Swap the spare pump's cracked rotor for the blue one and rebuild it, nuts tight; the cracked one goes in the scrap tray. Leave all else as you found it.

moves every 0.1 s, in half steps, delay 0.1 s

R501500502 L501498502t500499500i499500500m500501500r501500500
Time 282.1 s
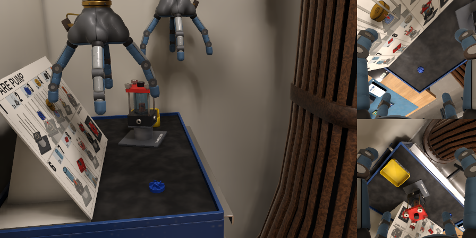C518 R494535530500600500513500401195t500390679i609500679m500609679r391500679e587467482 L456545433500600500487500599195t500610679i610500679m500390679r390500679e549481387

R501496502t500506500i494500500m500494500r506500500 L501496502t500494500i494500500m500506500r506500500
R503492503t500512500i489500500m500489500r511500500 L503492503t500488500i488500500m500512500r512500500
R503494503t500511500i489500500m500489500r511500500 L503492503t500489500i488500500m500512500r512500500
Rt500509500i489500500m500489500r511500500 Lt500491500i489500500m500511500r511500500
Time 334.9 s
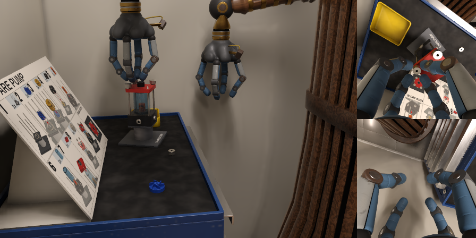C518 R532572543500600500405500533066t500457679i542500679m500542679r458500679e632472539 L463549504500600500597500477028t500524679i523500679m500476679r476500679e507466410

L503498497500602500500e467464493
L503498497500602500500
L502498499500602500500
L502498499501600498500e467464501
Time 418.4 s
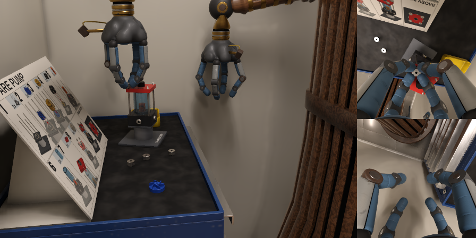C518 R532572542500600500405500533066t500457679i542500679m500542679r458500679e632472539 L460551490500600500405500532014t500516678i517501679m502483678r483499678e479428402

L502498499500402500500
L504498499500402500500
L504496499500402500500i485498492r513502493e515528492
L502496499500402500500
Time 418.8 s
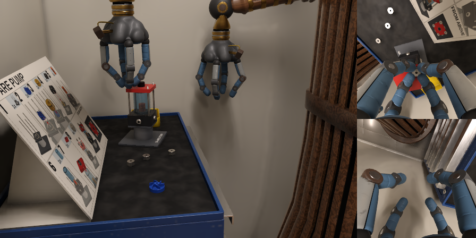C518 R532572542500600500405500533066t500457679i542500679m500542679r458500679e632472539 L460551490500600500409500459013t500516678i516501679m501483677r483500678e482434399

L502496499500402500500
L502496499500402500500e519530493
L502496499499400502500
L502496499499398502500
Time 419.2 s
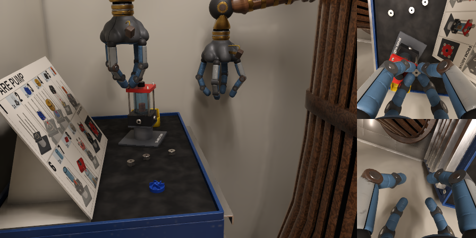C518 R532572542500600500405500533066t500457679i542500679m500542679r458500679e632472539 L460551490501600500462500408014t500516678i516500679m501483678r483500678e486441397

L502498499500398500500e524536496
L502498499500398500500i485497491m498512494r513503493
L502496499499398502500e525536498
L502496499499398502500
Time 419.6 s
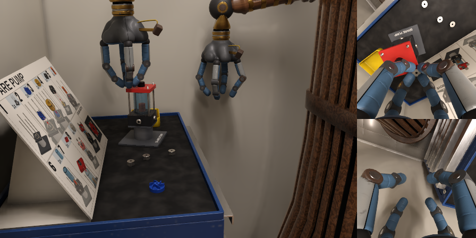C518 R532572542500600500405500533066t500457679i542500679m500542679r458500679e632472539 L460551490501600500538500407014t500516678i516500679m501483678r483500678e492449396

L502498499500398500500e531536500
L502498499502398501500
L502496499499398502500e534536505
L502496499499396502500
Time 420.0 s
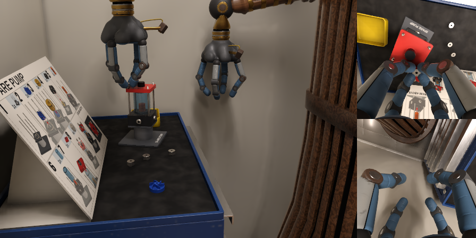C518 R532572543500600500405500533066t500457679i542500679m500542679r458500679e632472539 L460551490501600500592500461014t500516678i516500679m500483678r483501678e499458396

L502498499500394500500e534536511
L502496499500394500500
L502496499499394502500e538534514
L502498499499394502500
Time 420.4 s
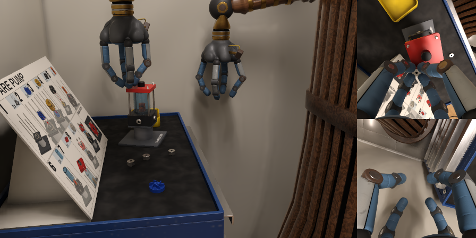C518 R532572542500600500405500533066t500457679i542500679m500542679r458500679e632472539 L460550490501600500592499540014t500516678i516500678m500483678r483501678e507466398

L503498497499394502500t500493496i488498494m499509495r511502494e537532518
L503496497499394502500t500497499i496499498m500504498r504501498
L502496499500396500500t500501500i500500499m500499500r499500500e534526521
L502494499500458500500i501500500m500499500r499500500
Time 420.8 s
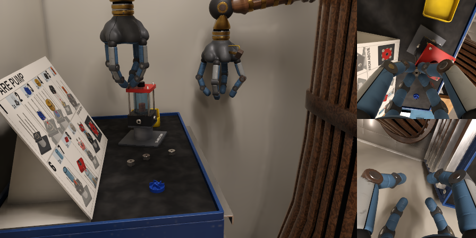C518 R532572543500600500405500533066t500457679i542500679m500542679r458500679e632472539 L460550490500600500534500594015t500517678i517500679m500482678r482501679e516473402

L502490499499546502500t500502500i501500500m500499500r498500500
L502488499499594502500t500502500i502500500m500498500r498500500e464472478
L503490497500606500500t500504499i504500499m500496499r496500499e455464475
L503494497500608500500t500503500i505500500m500497500r497500500e456462478
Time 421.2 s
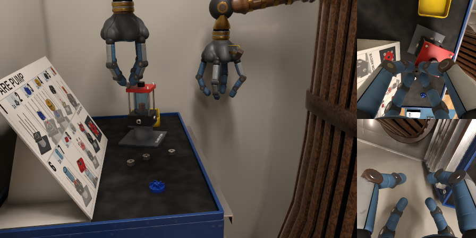C518 R532572542500600500405500533066t500457679i542500679m500542679r458500679e632472539 L460549490500600500564500577019t500519678i519500679m500480678r480501679e514472401

L504496499500608500500t500503500m500497500r497499500
L502498499501606498500t500502501m500498501e459462485
L502498499501606498500
L503498497501606498500e459458489
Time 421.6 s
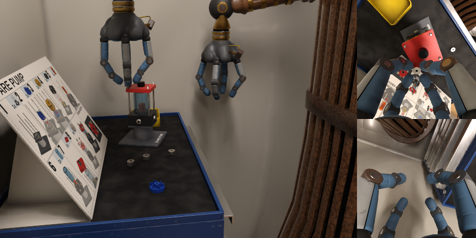C518 R532572542500600500405500533066t500457679i542500679m500542679r458500679e632472539 L460548490500600500600500506026t500523679i523500679m500477678r477500678e505464397

L503498497501604498500
L501498496500602500500e464458495
L502498499500602500500
L502496499500602500500e467458501
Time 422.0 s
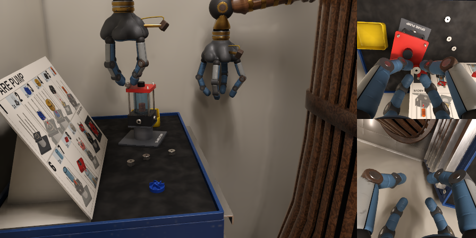C518 R532572542500600500405500533066t500457679i542500679m500542679r458500679e632472539 L460548490499600500574500433027t500523679i523500679m500477679r477500679e497455395

L502498499501602498500
L502498499501602498500e470460504
L502498499500602500500
L502496499500602500500e474460505
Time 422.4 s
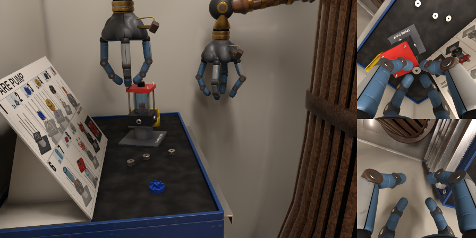C518 R532572542500600500405500533066t500457679i542500679m500542679r458500679e632472539 L460548490500600500505500400027t500523679i523500679m500477679r477500679e490446395

L505498497501602498500
L503498497500600500500e477462508
L502498499500598500500
L502496499500598500500
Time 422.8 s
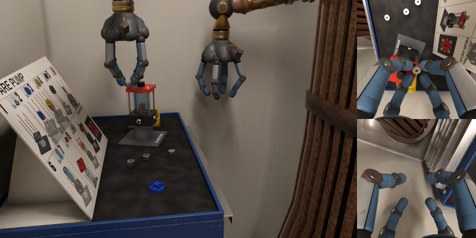C518 R532572542500600500405500533066t500457679i542500679m500542679r458500679e632472539 L460548490500600500434500425027t500523679i523500679m500477679r477500679e485438397

L502498499500598500500e483468510
L502498499500596500500
L503500497500596500500e486470513
L503502497501598498500
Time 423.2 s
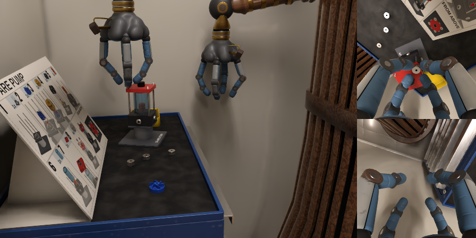C518 R532572542500600500405500533066t500457679i542500679m500542679r458500679e632472539 L460548490500600500401500490027t500523679i523500679m500477679r477500679e481431399

L502504499501598498500t500495500i495500500m500504500r504500500e490478514
L502506499502598501500
L502506499502588501500t500495500i495500500m500505500r504500500e487470519
L503502497500552500500t500495500i494500500m500505500r505500500
